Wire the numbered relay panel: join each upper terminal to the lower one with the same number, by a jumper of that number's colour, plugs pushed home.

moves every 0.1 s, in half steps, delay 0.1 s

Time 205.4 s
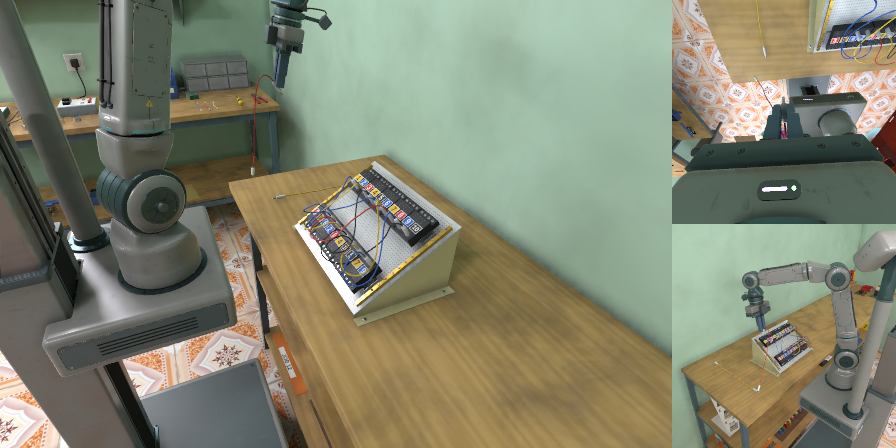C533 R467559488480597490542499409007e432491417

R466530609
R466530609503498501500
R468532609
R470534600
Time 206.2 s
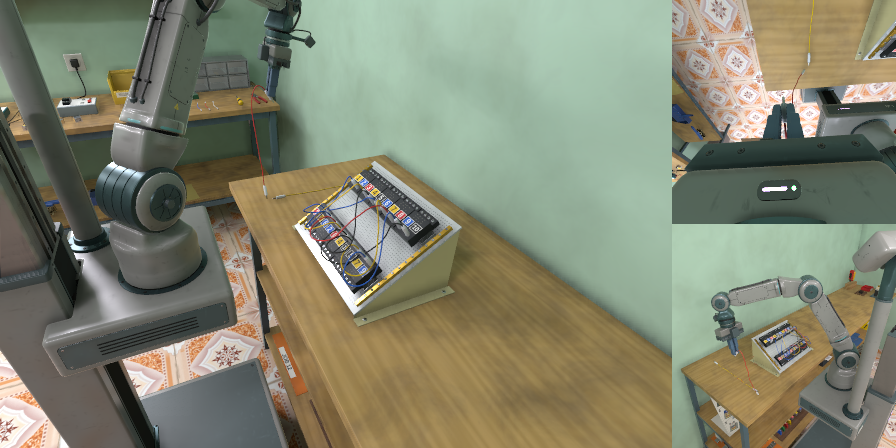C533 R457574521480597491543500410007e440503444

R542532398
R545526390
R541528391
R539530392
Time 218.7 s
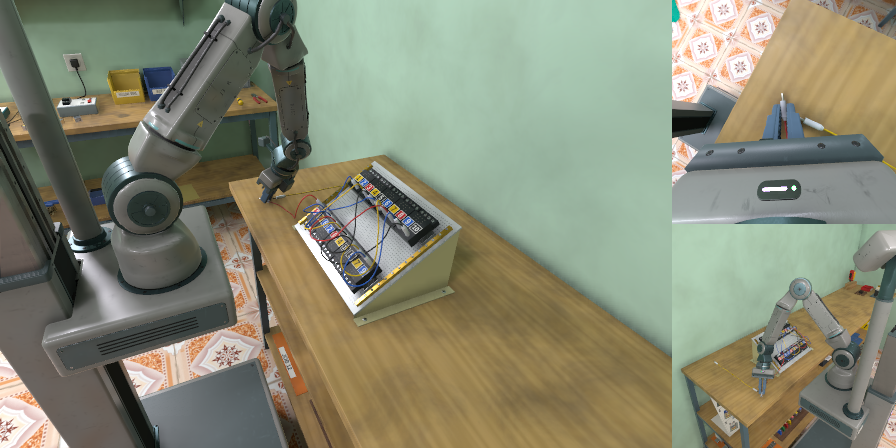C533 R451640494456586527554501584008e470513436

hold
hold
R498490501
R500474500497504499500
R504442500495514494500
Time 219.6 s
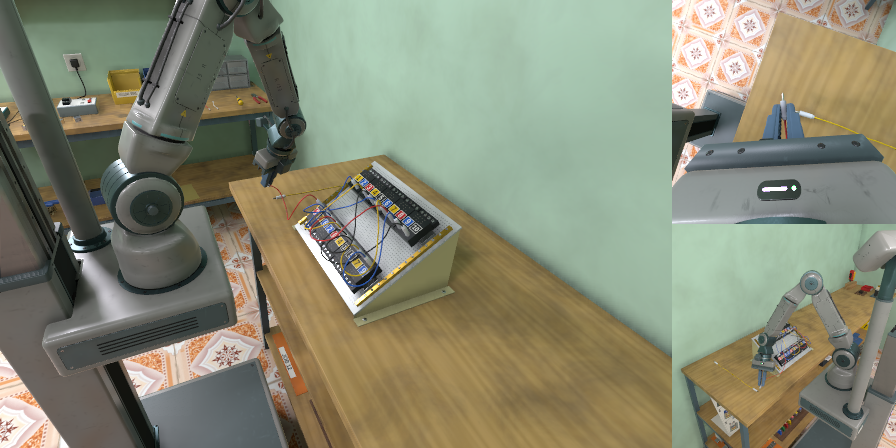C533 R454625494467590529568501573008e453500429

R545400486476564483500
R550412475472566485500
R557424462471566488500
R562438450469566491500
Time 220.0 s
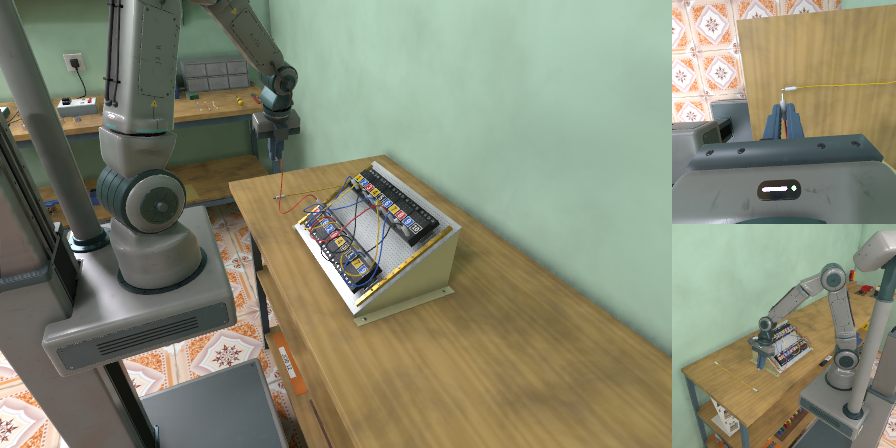C533 R463604491490597523592501538008e433491420

R563450443468568494500
R564462436468568499500
R564472431470566502500
R564480427470566507500
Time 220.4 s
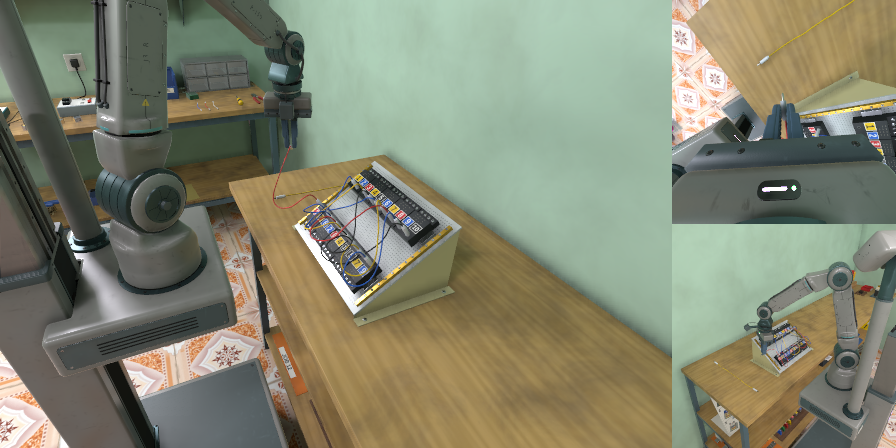C533 R475593480501600504600500493008e430490416

R563484425469566509500
R561488422471566513500
R562490419472566516500
R565492417475566517500
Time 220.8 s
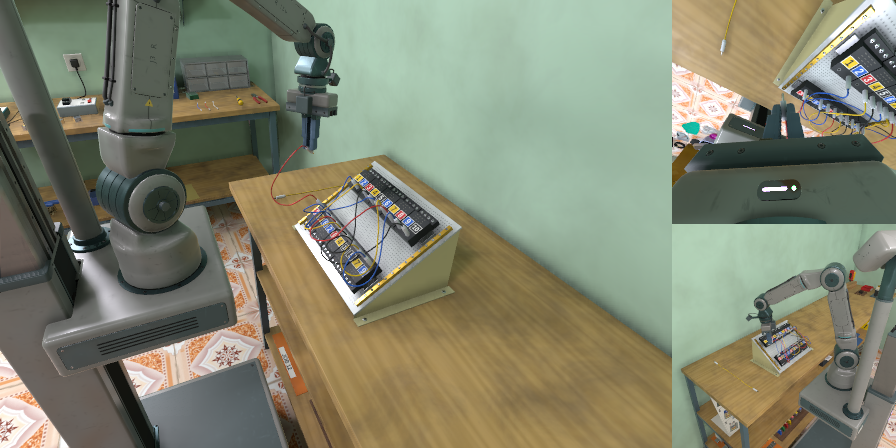C533 R488590466492598484586499450008e436492420

R570496417479564520500
R573510427481558521500e574536534
R575528441485550519500e583546539
R568548470491534513500e580550538
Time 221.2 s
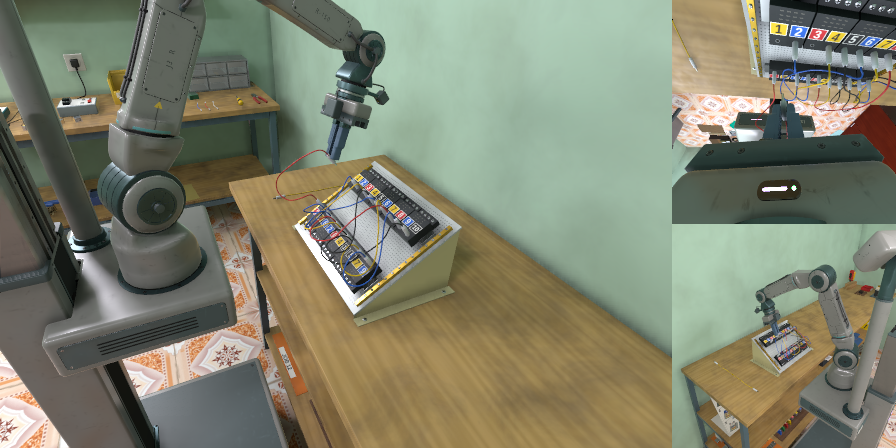C533 R502589449470593478556498417008e449497425

R554556491496520509500
R535546502
R519530506500502500500
R506514504
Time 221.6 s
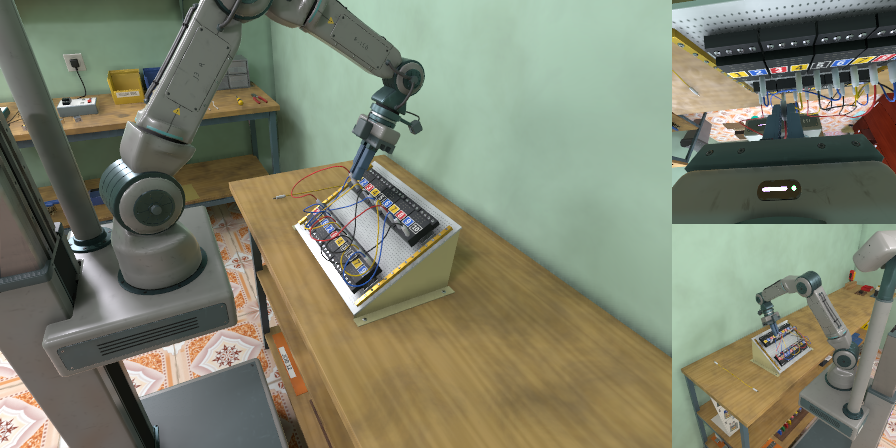C533 R513599446459589479541498409008e463507432

R503504501
hold
hold
hold
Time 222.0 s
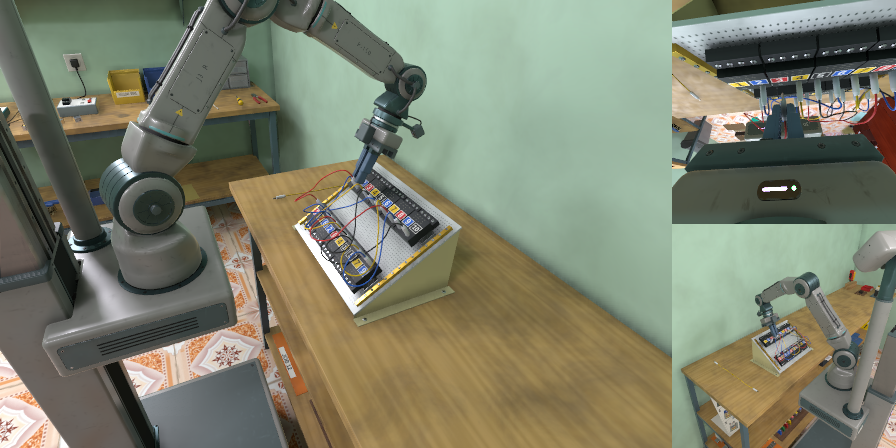C533 R514600446460589480541498409008e464507433

R504508503
R507516505501500502500
R507516505
R506510504
R505508502
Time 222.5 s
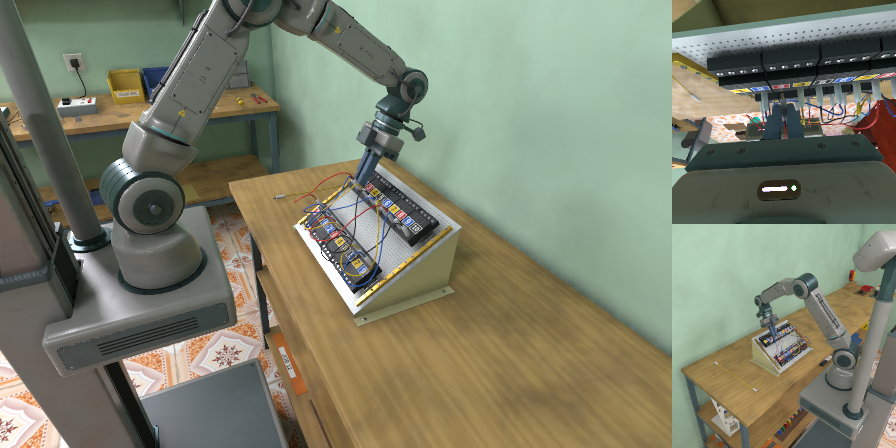C533 R515603447459589480541498409008e465509434

R506512504
R509516504
R512520505
R514522506
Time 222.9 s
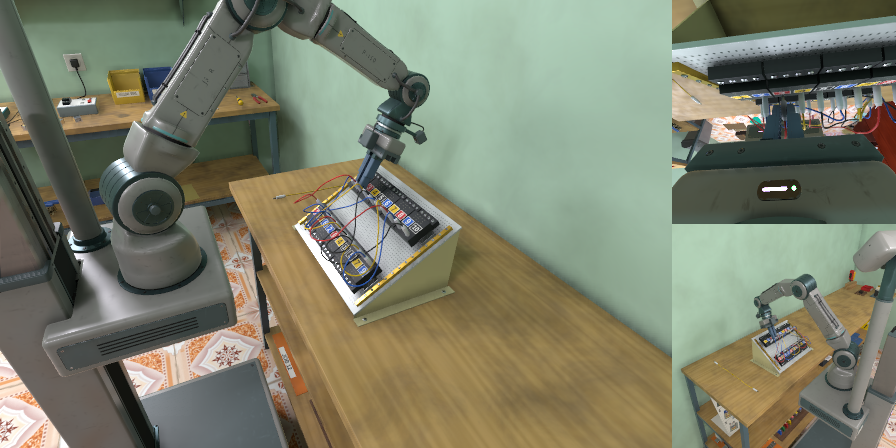C533 R516604448459589480541498409008e467511435

R514524506
hold
R511518503
hold
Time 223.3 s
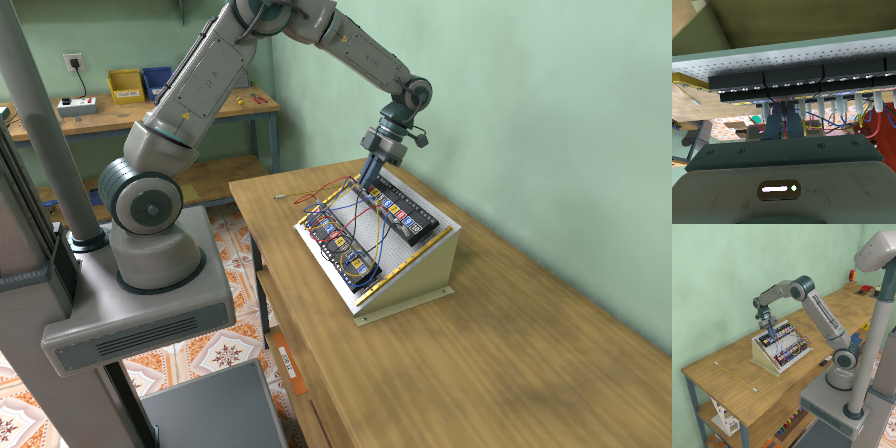C533 R517606448458588479541499409008e469513436

hold
R505508502
R500500500
R499498498
hold
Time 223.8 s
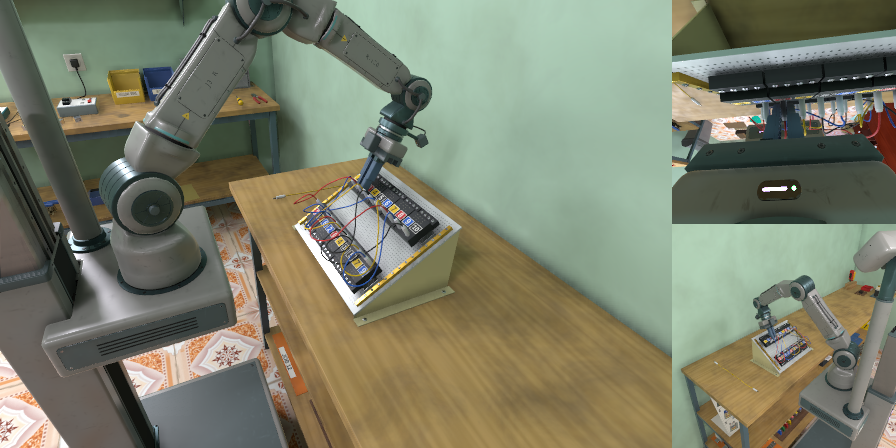C533 R517606448458588480541499409007e468512435

hold
R500498500498500501510
hold
hold
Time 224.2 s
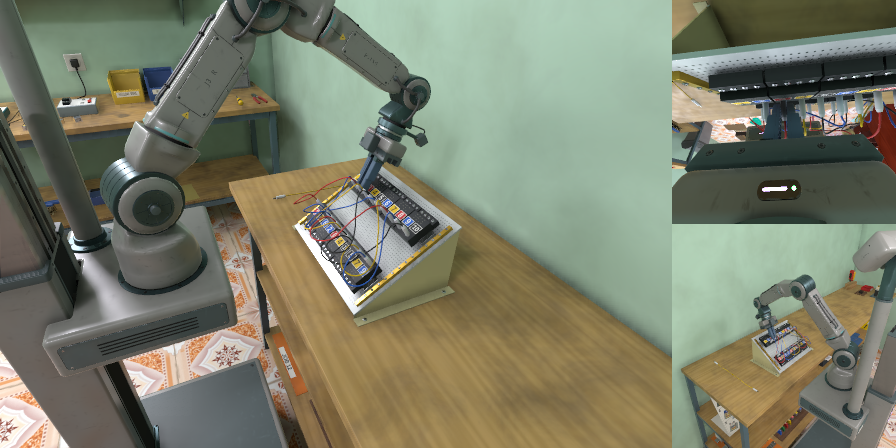C533 R517606448459589480541498409009e468511435

hold
R502498499
R505490502
R512476505
R523452518501500497500
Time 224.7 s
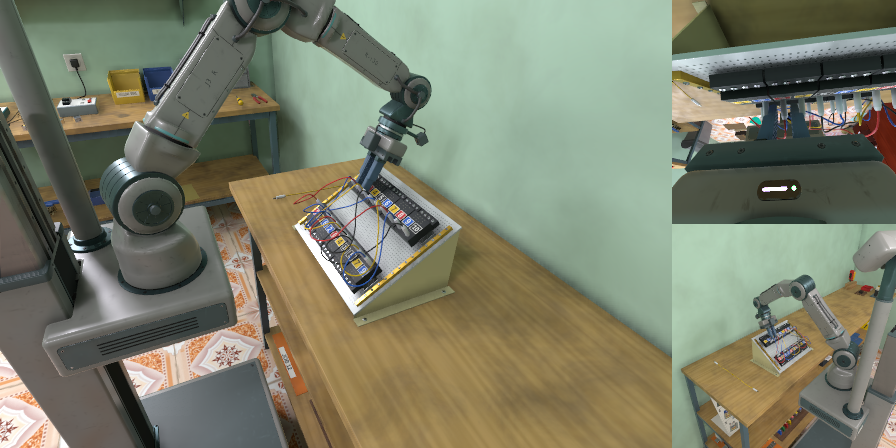C533 R518605448459589479541498409017e468511435

R532432531504502494506
R534428557506502486500
R529440579510504479500
R526462604512506471500
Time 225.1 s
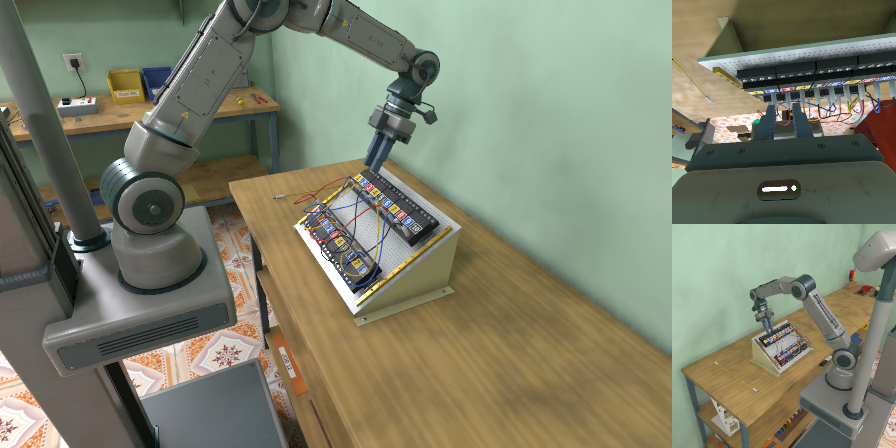C533 R523593454463591482540498408023e467511435

R525482615514508466500
R525496620516508461500
R526504621517508458500
R526512621517510455500
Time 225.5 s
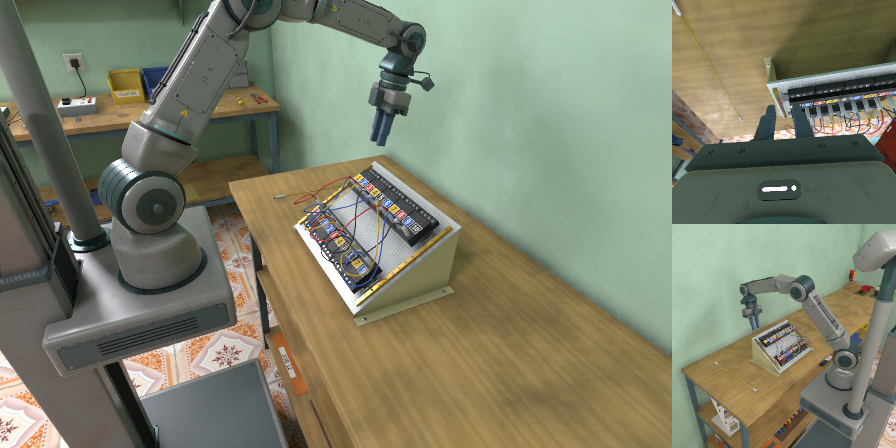C533 R528588476484598492536498407023e463510440

R527522619517510453500
R528538612516510452500e458512553
R527550605515510450500e457520560
R525564597515510450500
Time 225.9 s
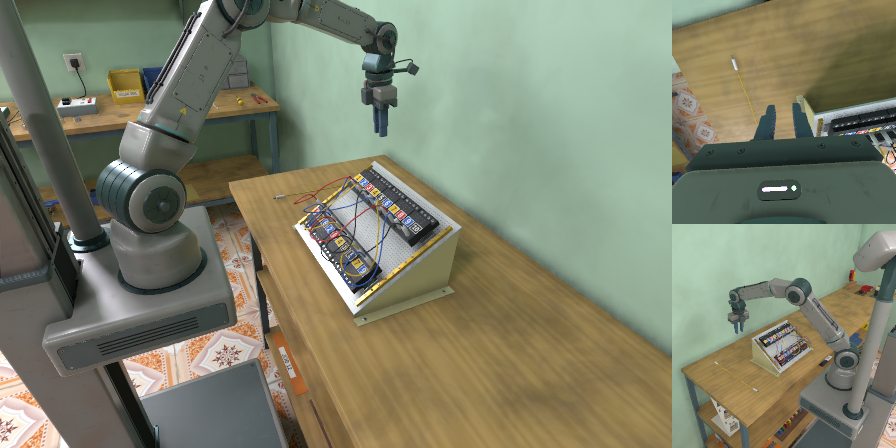C533 R533592500515599503529499404023e456512448

R525574588513510451500
R524586578511510452500
R521592572509510455500
R518594565509508460500
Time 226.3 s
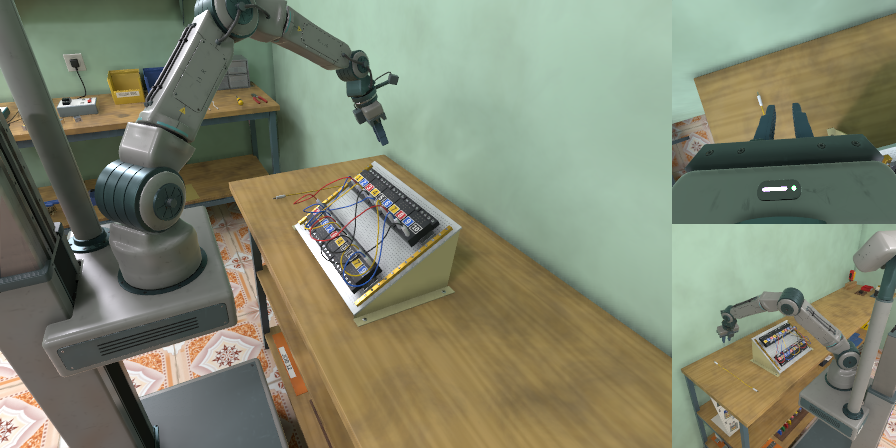C533 R538606519546588510521499402023e447520462

R516592557507508465500
R511586548504506473500
R509574540503504480500
R508552525501502488500
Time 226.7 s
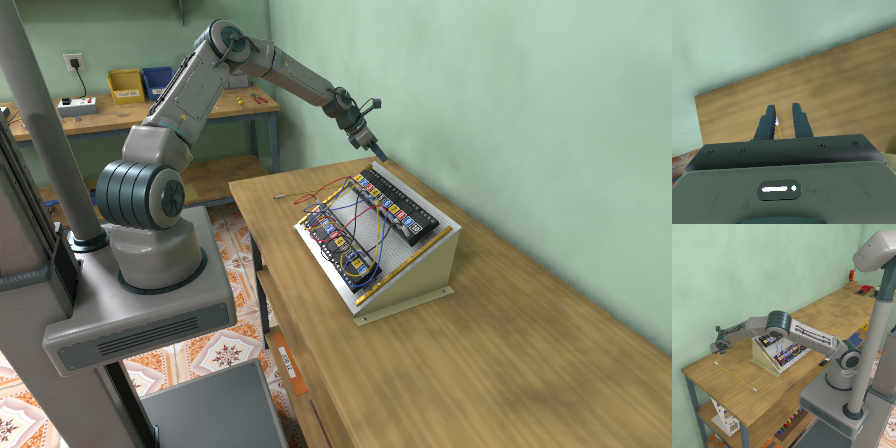C533 R540624531566574511516500401023e438539479

R505532513
R501514506
hold
hold
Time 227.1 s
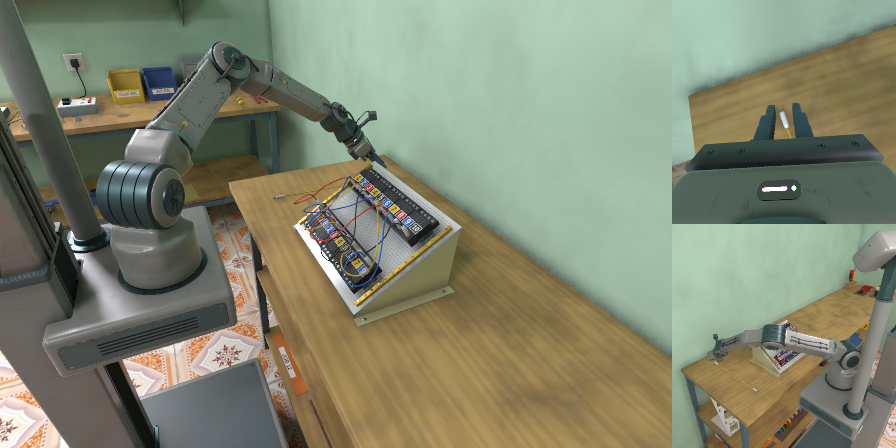C533 R541632535570571510515499401023e436549484

hold
hold
R498518501502500499500
R496534502
R496542500
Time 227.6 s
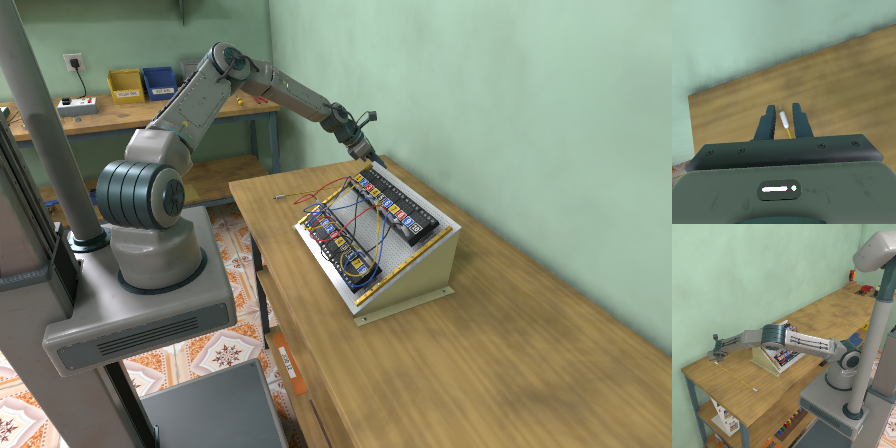C533 R541632535570571511515500401023e436549485

R500534500
R499522498
R500514500
R500506500
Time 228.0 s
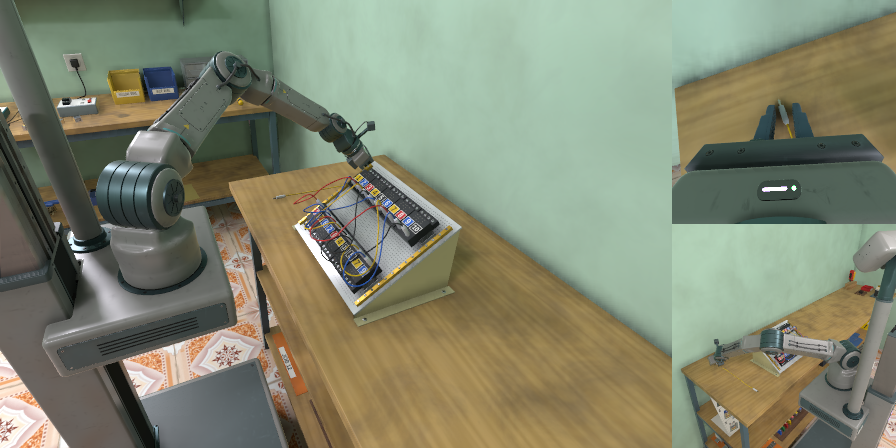C533 R541640535570571511515500401023e436554486

hold
hold
R500502500500500500476
hold
hold
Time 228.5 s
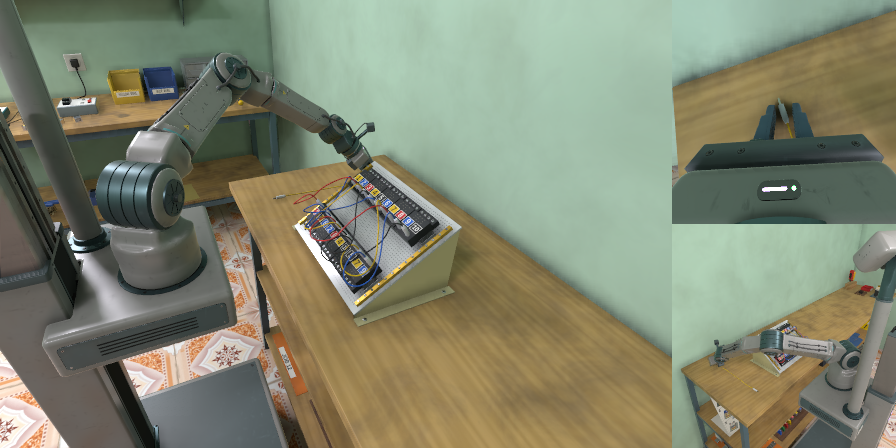C533 R541640535570570511515500401024e436554486

hold
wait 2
R500490500501498502500
R497476499499498503500
R487446497499498507500
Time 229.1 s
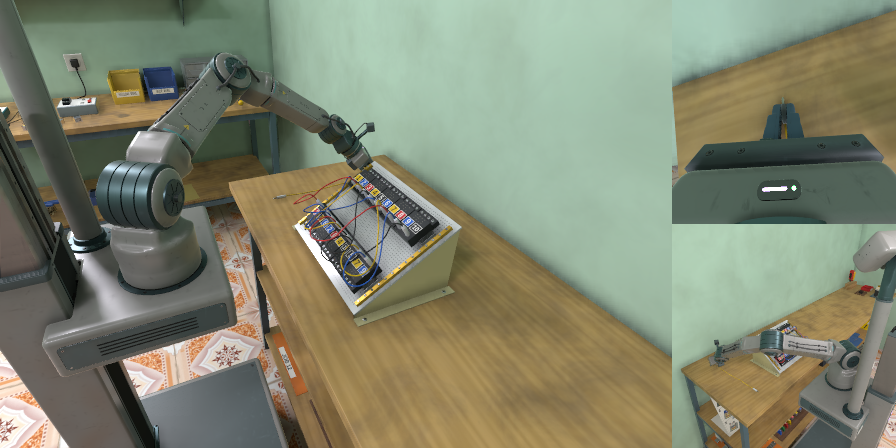C533 R541640535570571511516500401007e436554486

R471428497497498513500
R447416493497496520500
R426422491495494525500
R410426490493492530500
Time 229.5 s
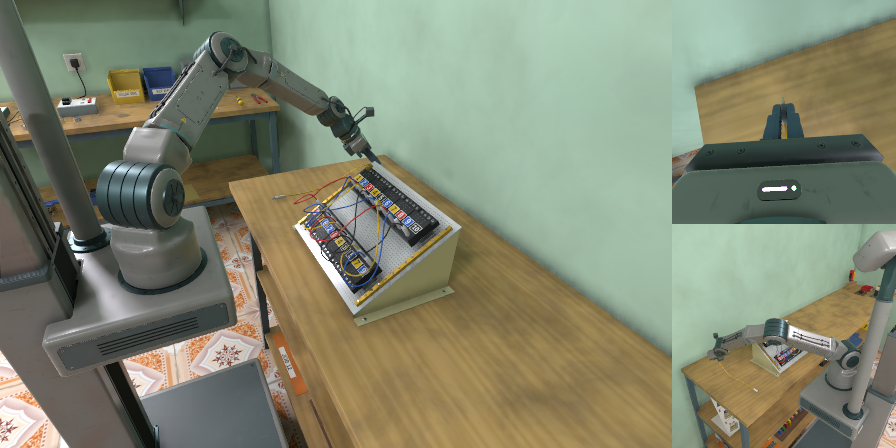C533 R535627534564576511517500402007e436540481

R402430489492490533500
R400432488490490537500
R399432487489490539500
R399434487489490539500
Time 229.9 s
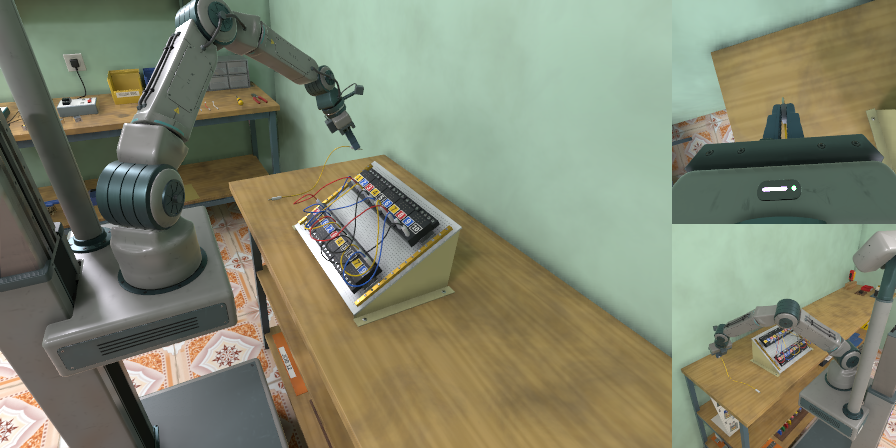C533 R517613532546588511524499403007e435522469

R399432487489490539500
R396432486487490540500
R398430485485490541500
R398430485486490539500
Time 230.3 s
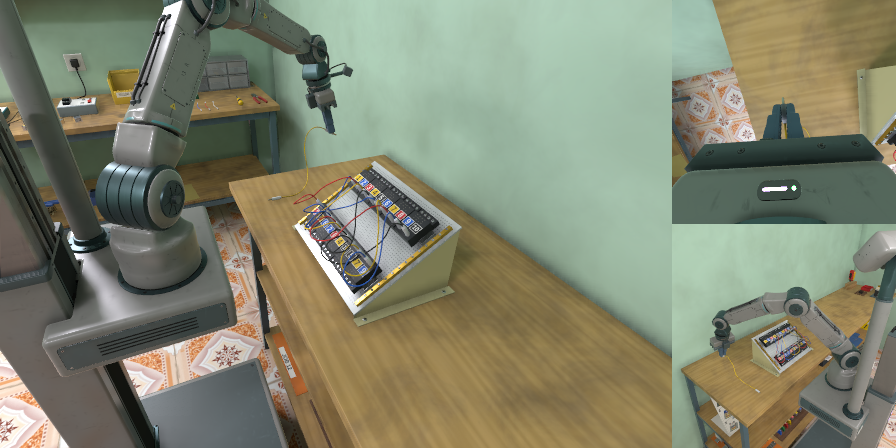C533 R496599529520598505531499405007e435512459

R401428486487492536500
R399430487486492534500
R400430484486492530500
R407436476489494526500
